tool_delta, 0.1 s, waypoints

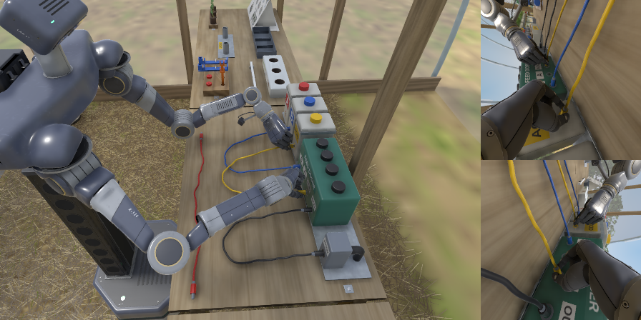R 202 790 609, 69 72 5, -8 1 100, 2, tips 18 34 124, 16 58 125, 6 45 63, -10 43 56, -22 42 51. L 188 789 834, 71 70 3, -5 0 100, 3, tips 17 -33 124, 16 -57 125, 7 -45 63, -11 -43 56, -22 -42 51. Base. Camera 845, 0 72 69, 100 0 0

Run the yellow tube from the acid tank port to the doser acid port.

R496496506501499501498t502532486i507469484m500500500r500499500l501499501 L497502504499499499497t502469486i506531484m500501500r501501500l500500500 B500500500
